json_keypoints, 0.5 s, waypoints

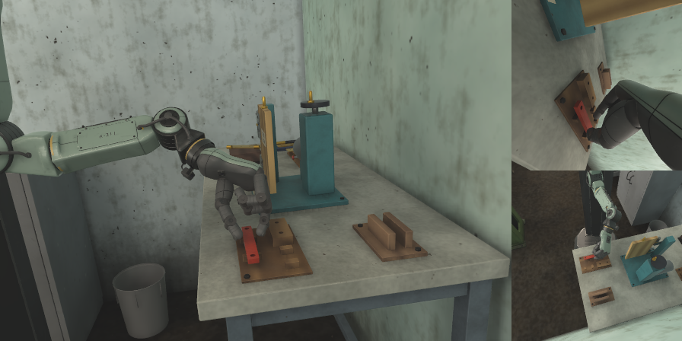R 517 -25 46, 18 -66 -73, 97 22 3, 11, tips 20 35 148, 21 77 150, 8 52 90, -13 49 80. Camera 627 -657 339, -13 95 -27, 99 11 -8
{"arm": {"points": [495.4, 54.5, 133.3, 501.5, -28.5, 45.4, 531.8, -21.5, 46.5], "thumb": [19.8, 34.8, 148.5], "index": [21.0, 77.5, 150.1], "middle": [7.9, 52.4, 89.6], "ring": [-13.4, 48.8, 80.1]}}

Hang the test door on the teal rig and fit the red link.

{"arm": {"points": [495.8, 51.2, 116.3, 504.7, -31.1, 28.5, 530.0, -25.3, 29.4], "thumb": [19.8, 39.8, 148.5], "index": [21.0, 72.5, 150.1], "middle": [7.8, 52.3, 89.7], "ring": [-13.4, 48.8, 80.3]}}
